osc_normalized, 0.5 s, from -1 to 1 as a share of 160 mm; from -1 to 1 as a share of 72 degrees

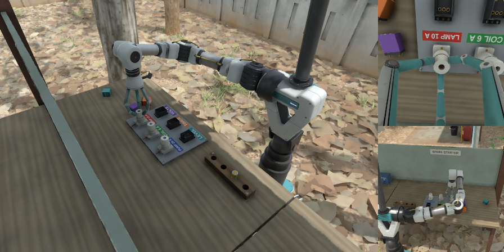R 541 -487 80, 1 1 -100, 46 89 2, 29, tips 0 -20 199, 18 11 199, -19 10 199. Base. Camera 897 378 775, -46 -60 -65, -80 60 1

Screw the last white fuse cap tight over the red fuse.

[0.001, 0.000, 0.008, 0.000, 0.000, 0.086, 0.62, 0.000, -0.133, 0.040, 0.181, 0.090, 0.069, -0.191, 0.090, 0.071, 0.000, 0.000, 0.000]
